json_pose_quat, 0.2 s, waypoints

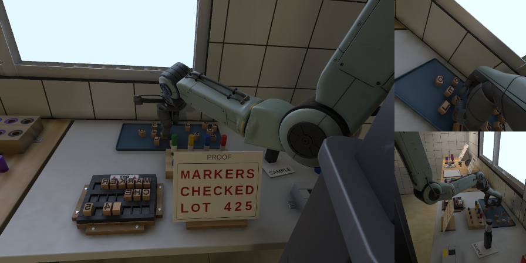R 406 421 27, 0 0 -100, 92 39 0, 5, tips 23 39 129, 24 74 131, 8 52 90, -13 48 80. Base. Camera -239 199 470, 83 14 -54, 22 -97 8
{"arm": {"position": [0.406, 0.421, 0.027], "rotation": [0.002, -0.552, -0.834, 0.001], "gripper": 0.005, "thumb": [0.023, 0.039, 0.129], "index": [0.024, 0.074, 0.131], "middle": [0.008, 0.052, 0.090], "ring": [-0.013, 0.048, 0.080]}, "base": [0.000, 0.000, 0.000]}

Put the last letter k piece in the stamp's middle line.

{"arm": {"position": [0.407, 0.419, 0.020], "rotation": [-0.003, -0.553, -0.833, 0.002], "index": [0.024, 0.075, 0.131], "ring": [-0.013, 0.047, 0.080]}, "base": [0.000, 0.000, -0.001]}
